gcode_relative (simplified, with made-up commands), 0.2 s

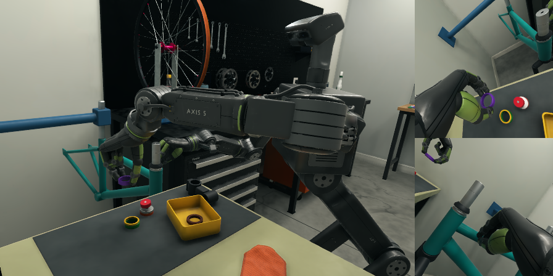R 526 -92 18, 62 35 -70, 61 33 72, 0, tips 14 41 124, 21 51 126, 4 50 125, -12 51 122, -28 53 109. L 564 264 121, 1 0 -100, -82 57 -1, 29, tips 15 -23 125, 24 -67 126, 7 -68 126, -10 -42 56, -22 -42 51. Base. Camera 414 896 414, -6 -96 -28, -100 4 6

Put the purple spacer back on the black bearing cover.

T1 G91 G1 X0.1 Y-0.4 Z-0.1
T2 G91 G1 X-6.8 Y-46.5 Z8.0 A0.0 B0.0 C0.0 S14.2
